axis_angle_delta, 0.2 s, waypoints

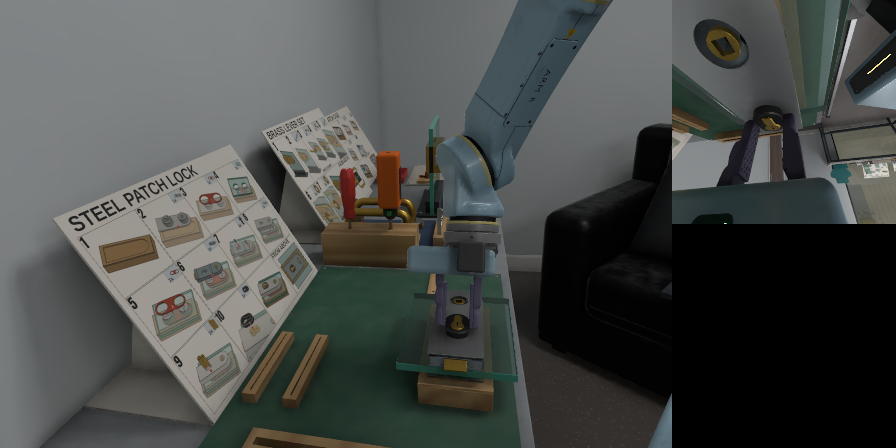R 381 150 82, -17 34 -92, -88 -48 -1, 28. Base. Camera 122 612 403, 68 -65 -34, -71 -70 -8

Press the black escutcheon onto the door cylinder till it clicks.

position: 0.0 0.0 -0.6; rotation: -0.85 0.52 0.05 0.2; gripper: 0.0
